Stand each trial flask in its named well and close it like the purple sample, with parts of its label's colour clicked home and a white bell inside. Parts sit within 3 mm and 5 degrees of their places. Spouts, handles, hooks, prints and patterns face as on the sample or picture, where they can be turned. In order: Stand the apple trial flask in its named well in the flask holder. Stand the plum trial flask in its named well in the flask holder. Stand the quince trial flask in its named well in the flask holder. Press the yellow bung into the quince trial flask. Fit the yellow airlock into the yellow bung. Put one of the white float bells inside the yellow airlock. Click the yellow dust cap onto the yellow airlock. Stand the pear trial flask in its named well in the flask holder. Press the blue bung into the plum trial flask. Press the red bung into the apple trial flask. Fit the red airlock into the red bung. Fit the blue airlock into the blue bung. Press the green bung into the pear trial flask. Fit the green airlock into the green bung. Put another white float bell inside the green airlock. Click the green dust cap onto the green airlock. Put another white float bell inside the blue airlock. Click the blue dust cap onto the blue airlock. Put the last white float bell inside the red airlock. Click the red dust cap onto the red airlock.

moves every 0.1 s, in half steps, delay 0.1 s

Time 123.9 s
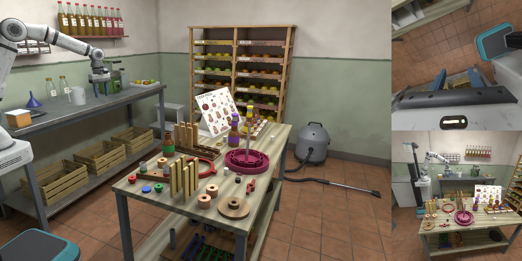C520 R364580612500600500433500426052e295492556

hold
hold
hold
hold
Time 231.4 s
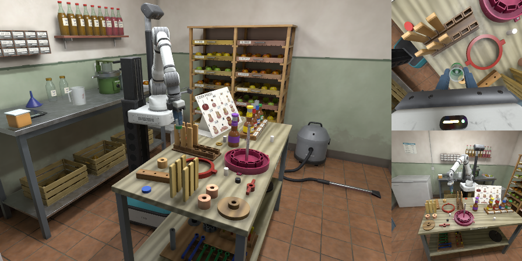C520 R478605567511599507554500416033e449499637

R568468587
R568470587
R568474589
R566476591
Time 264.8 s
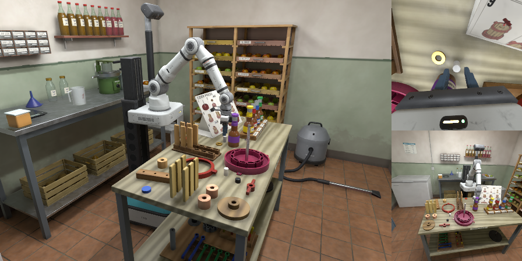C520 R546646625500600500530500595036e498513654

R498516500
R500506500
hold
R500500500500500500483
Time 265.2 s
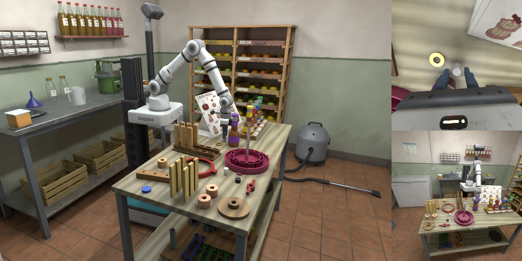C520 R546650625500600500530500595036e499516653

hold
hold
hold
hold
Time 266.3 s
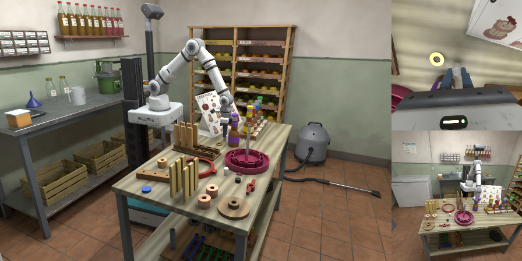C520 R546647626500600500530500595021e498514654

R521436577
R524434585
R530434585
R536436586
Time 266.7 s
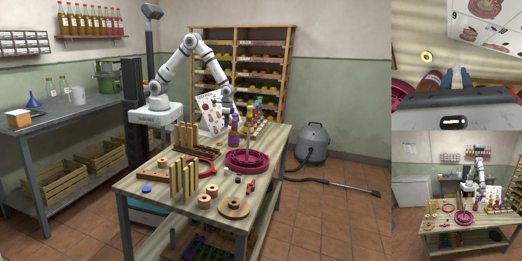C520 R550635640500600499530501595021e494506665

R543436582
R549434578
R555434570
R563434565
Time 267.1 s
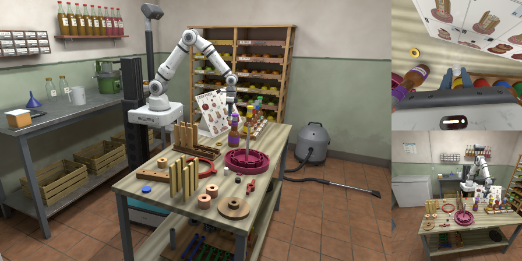C520 R558621657500600499530501595021e491501676

R570434559
R576436555
R580438551
R584442548
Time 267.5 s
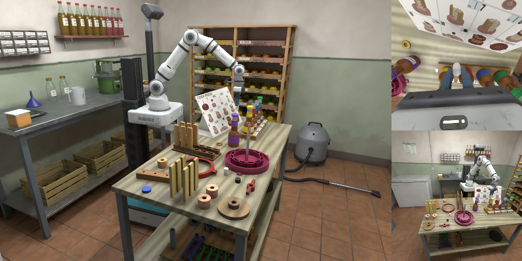C520 R572608670500600499530501595021e493501683

R588446544
R592452542
R596458542
R596464542
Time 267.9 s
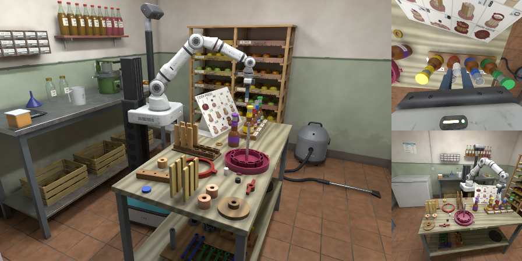C520 R590596679500600499530501595021e502508686

R590474540
R581484533
R559498525
R535506514
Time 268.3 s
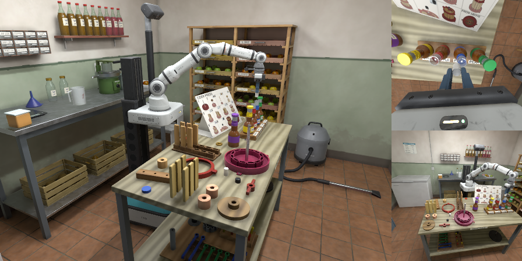C520 R608590687500600499530501595021e516523690

R516508507
R506506502
hold
hold
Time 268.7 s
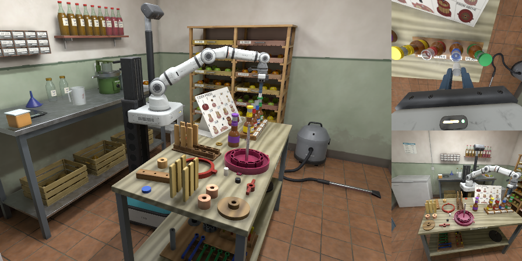C520 R613592689500600499530501595021e520530691

R500498500
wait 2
R500500500
R498502500
R486510503
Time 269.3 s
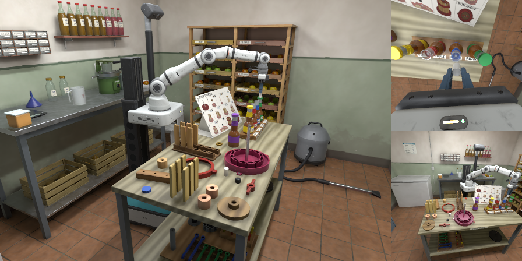C520 R614592689500600500530500595021e520530691

R474520507
R472526507
R482530505
R494532502
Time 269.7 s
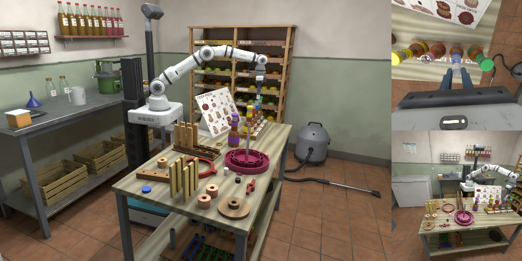C520 R610596690500600500530500595021e517525691

R498530502
R500530500
R498532500
R500528500
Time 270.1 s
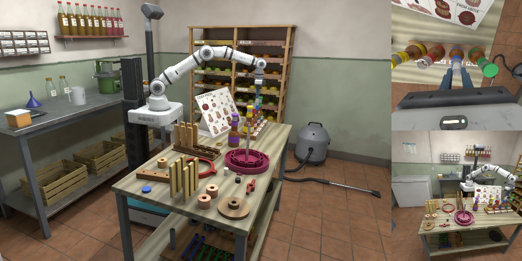C520 R609602690500600500530500595021e517526691

R500520500
hold
hold
hold
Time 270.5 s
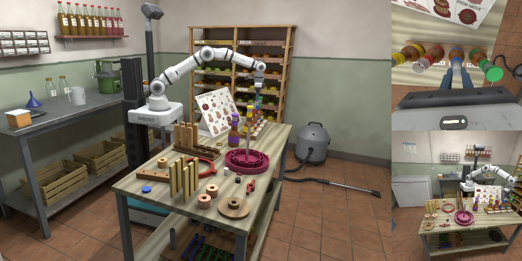C520 R609606690500600500530500595021e518527691

R500502500500500500508
hold
hold
hold
hold
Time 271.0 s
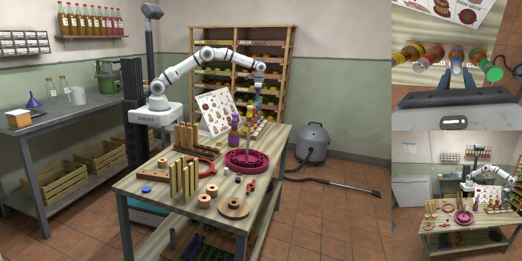C520 R609606690500600500530500595029e518527691

hold
R498484498
R492468492500498500527
R473458467500496500500
R452466442500494500500
R435476421502492502500
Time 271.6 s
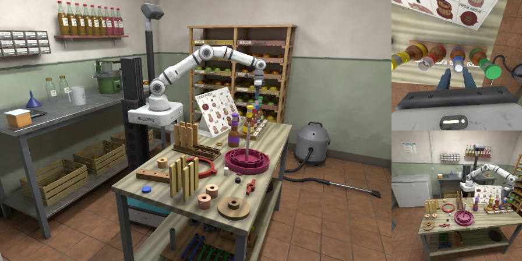C520 R607602688500600499529500596032e516523690

R428486413502488502500
R426492409500484504500
R424496409500482504500
R426500409500480502500
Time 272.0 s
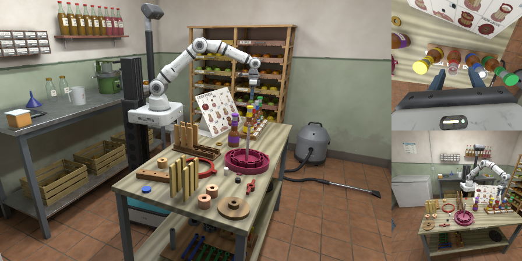C520 R593598671499600500521500598056e506512682

R426500407500480502500
R426500407500480502500
R426500409500482504500
R426502409500482504500
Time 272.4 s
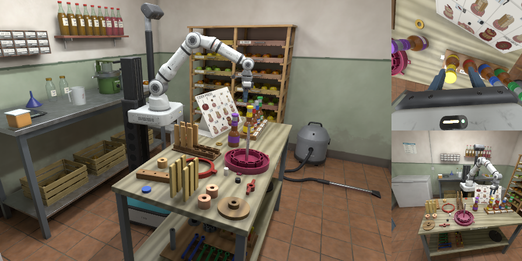C520 R577598652498600501507500600056e496504675

R428502407498480502500
R428504407498480502500
R428504407498480502500
R426506407500480504500
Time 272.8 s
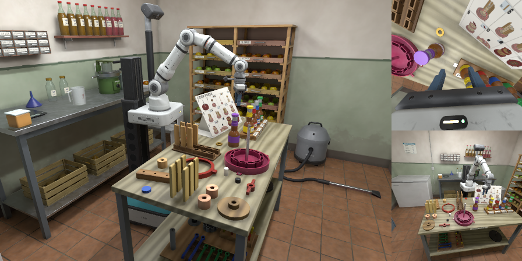C520 R562599633496600500493500600056e488500668

R428508407500478502500
R428512407498478502500
R428514409498480502500
R426518409498480504500
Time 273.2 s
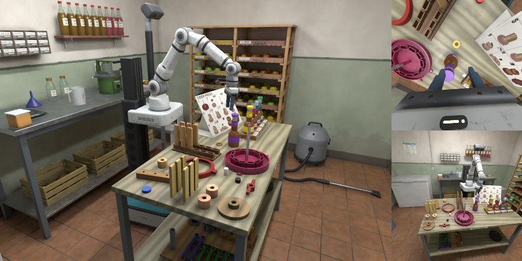C520 R547601614495600499478500598056e482499660

R426520409498478502500
R428522409498478502500
R428522411498478502500
R428524411498478504500
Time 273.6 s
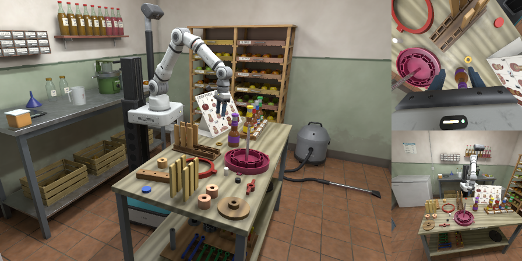C520 R532605595494600497463500593056e477500652

R426526411498478504500
R426528411498478502500
R428528411498478502500
R428528413498478504500
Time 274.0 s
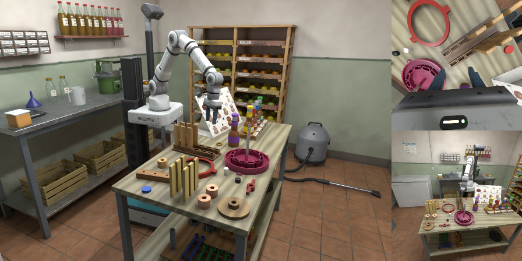C520 R517610577492600495449500586056e473503642

R428530413496478504500
R426532413496478504500
R426532413496476504500
R428532413496476504500
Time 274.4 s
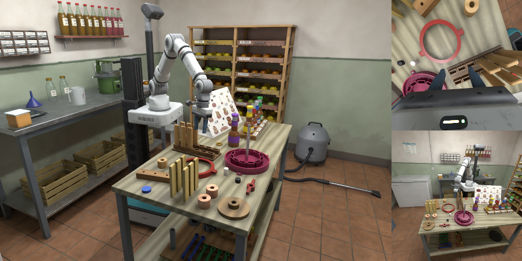C520 R502616559491599493436500577056e468509632

R428534413496476502500
R428534413496478502500
R428534413494478504500
R428534413494476504500
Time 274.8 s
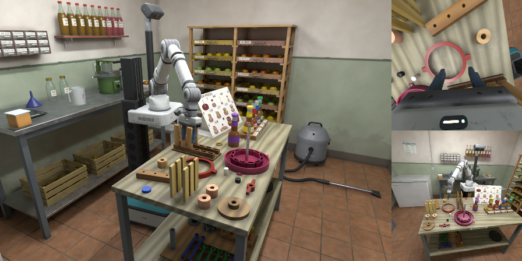C520 R487623541491599489424500565056e463516621

R428536413494474504500
R428536411492476504500
R428536413492476504500
R428536413492476504500
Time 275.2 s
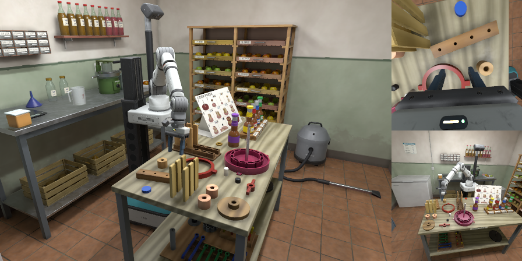C520 R472631523491598484414500551056e456527611

R428538413492478504500
R430540413492480504500
R432540415492480504500
R435540421494486502500
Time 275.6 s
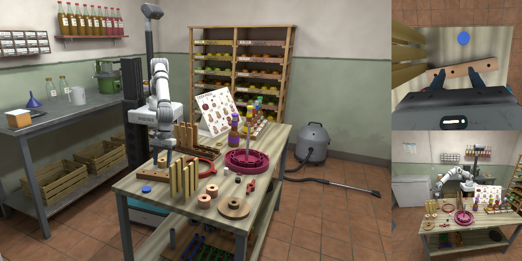C520 R457638506491597477407500537056e449541601

R443538432496492500500
R460530450496496500500
R475520467
R489510484
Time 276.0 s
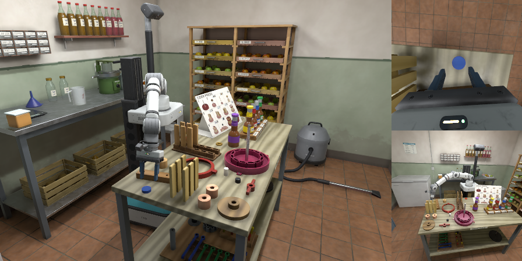C520 R445646492492596474404500530056e442559595

R494508490
R498504496
hold
hold
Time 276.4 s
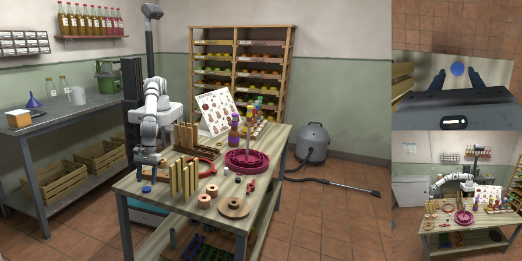C520 R443648489492596474404500529056e441564593

R498512498
R496526496
R494538494
R496536494
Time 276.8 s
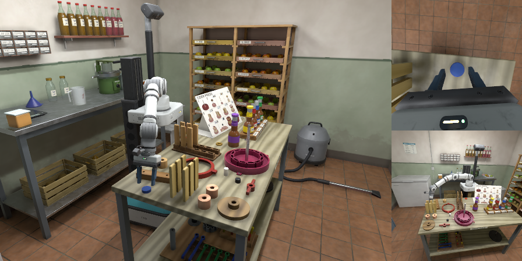C520 R443651489492596474404500529056e441566593

R498528496
R500518498
hold
hold
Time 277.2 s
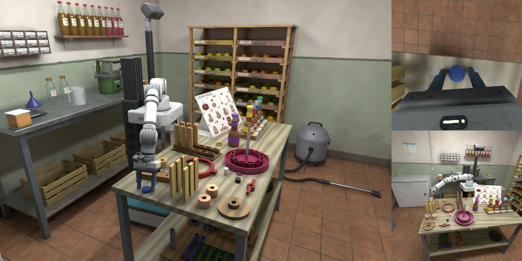C520 R442656488492596474404500529056e441572592

R500498500500500500477
hold
hold
hold
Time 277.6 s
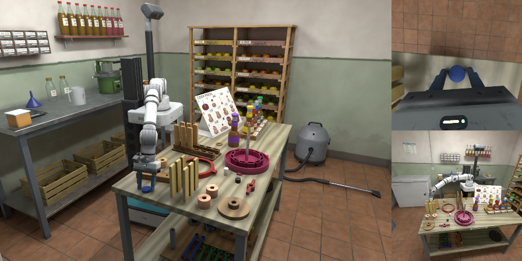C520 R443657488492596474404500529048e441572592

hold
hold
hold
R500500500500500500492
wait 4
R504484504
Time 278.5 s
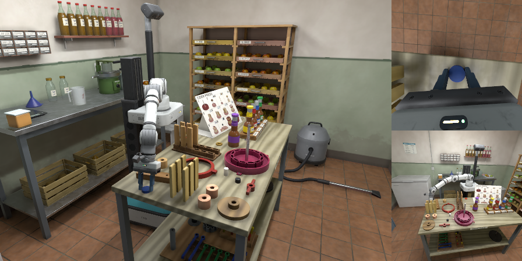C520 R443657488492596474404500529040e441573592

R511468512
R529450529
R548444548
R563438563
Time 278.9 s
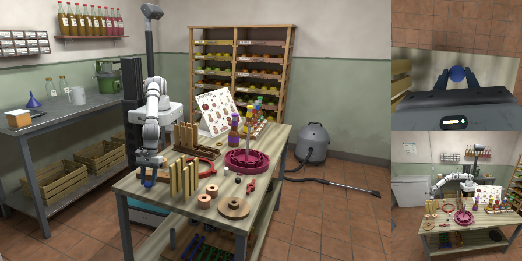C520 R446650492492596473404501529040e442563594

R569438571
R571440575
R571442575
R571444577
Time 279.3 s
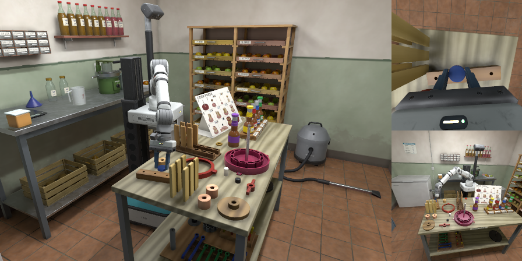C520 R460638506492596473404500529040e450540602

R573448577
R575450577
R575452577
R573452579
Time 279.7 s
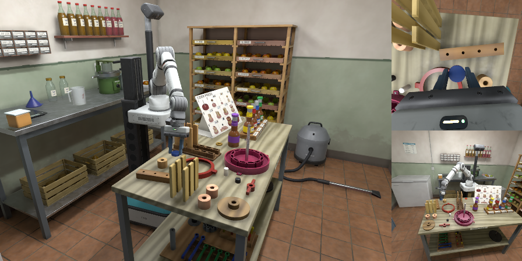C520 R476627522492596473404501529040e457524613

R573454581
R573456583
R573458583
R573462583
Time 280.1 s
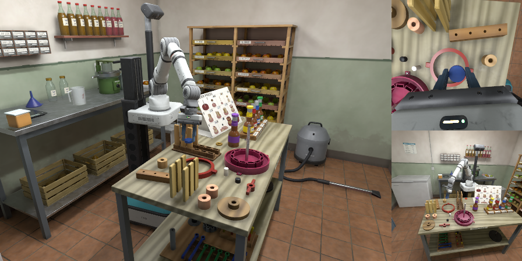C520 R491618539492596473404500529040e463513625

R572464585
R572466587
R572468587
R572470587
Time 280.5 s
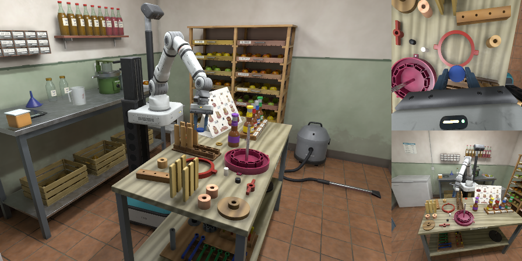C520 R506610556492596473404500529040e468505637

R572472587
R572474591
R572476591
R570480591
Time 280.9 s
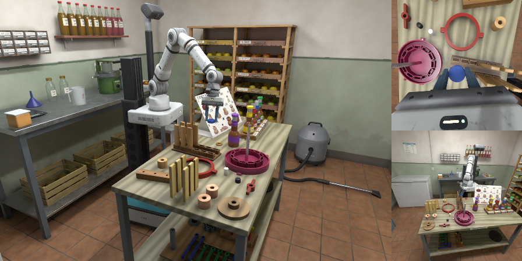C520 R521605574492596473404501529040e472500648

R570482591
R570482591502500500500
R572482593
R572486593
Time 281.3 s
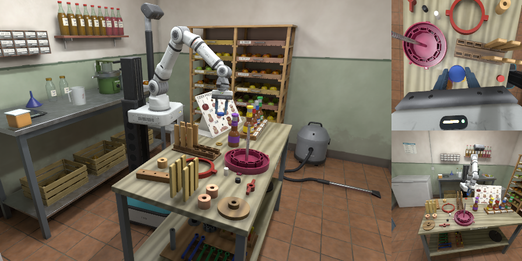C520 R535601593492596473404500529040e477497657

R570488593
R570488595
R568488595
R568490595
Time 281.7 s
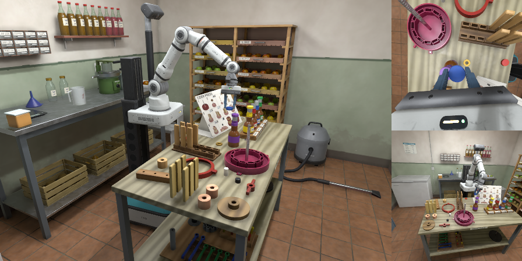C520 R550598612492596473404500529040e482497665

R570492593
R568494595
R568494595
R568496597
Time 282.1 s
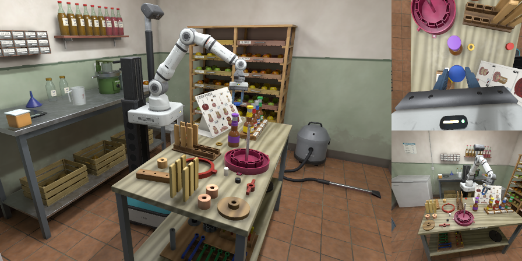C520 R564597631492596473404500529040e489499673

R568496595
R568498595
R568496597
R568498597
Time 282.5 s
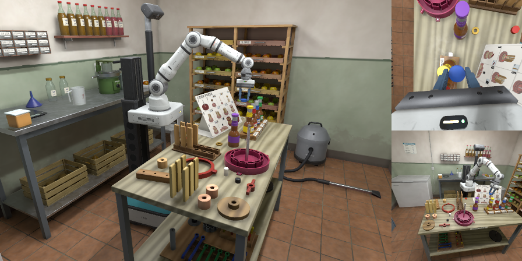C520 R579596651492596474404500530040e497504680

R568498597
R566500595
R566502597
R566504597500500500500
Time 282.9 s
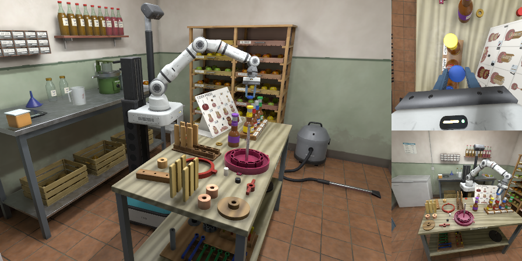C520 R592596671492596473404500530040e507512688

R566504595
R562506589
R557508578
R542510558
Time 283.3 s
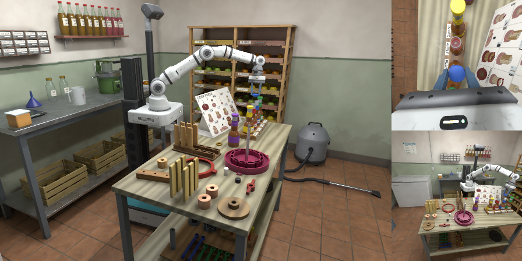C520 R606596690492596473404500530040e517526697

R526510537
R513506517
R506506506
hold
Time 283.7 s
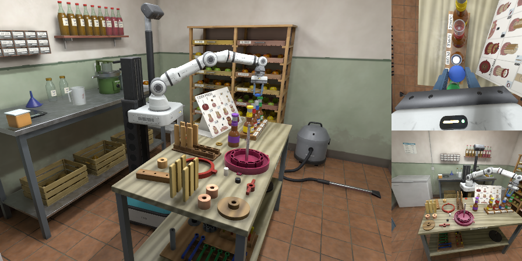C520 R611598697492596473404500530040e523536702

hold
hold
R495506484
R489512470
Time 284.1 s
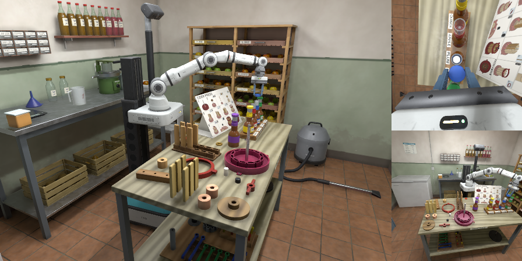C520 R611599697492596474404500529040e523537702

R486520459
R488524463
R491528476
R496524490
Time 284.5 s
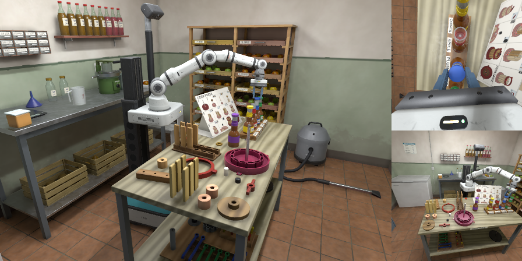C520 R609603689492596474404500530040e522533699

R498518498
R500516500
hold
hold
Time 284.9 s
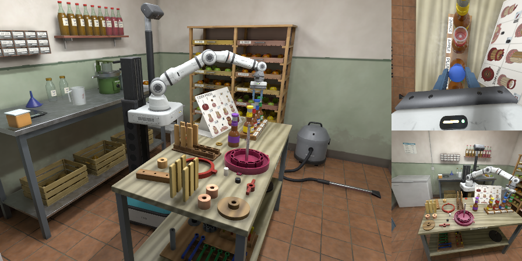C520 R608606689492596473404501529040e522533698

R500516498
R498524498
R498530496
R498536494
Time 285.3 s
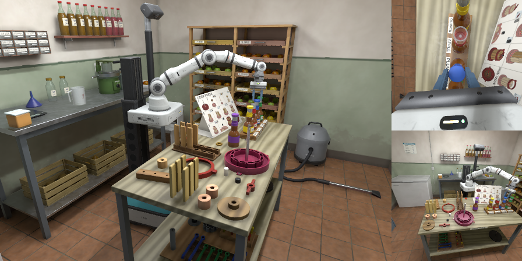C520 R608607689493596473404501529040e522533698

R498538494
R498534494
R498520496
R500504498
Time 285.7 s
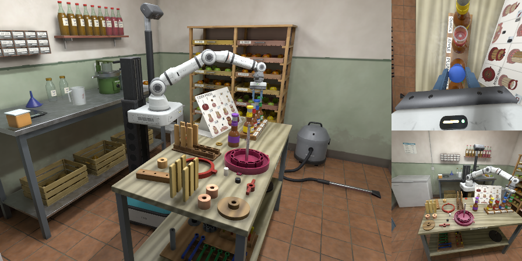C520 R608607688493596474404502530040e522533698

R500502500
hold
hold
R500496500
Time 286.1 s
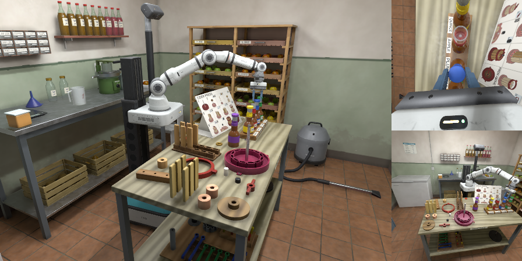C520 R608607689493596473404501530040e522533698

R502490500
hold
hold
hold
